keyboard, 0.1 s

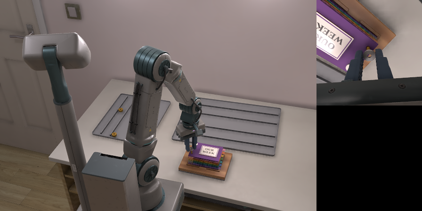R 60 1179 1294, -1 100 0, -91 -1 -41, 20. Base. Camera 1285, -4 59 80, 100 6 0

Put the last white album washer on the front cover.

> d1 f2 s1 x2
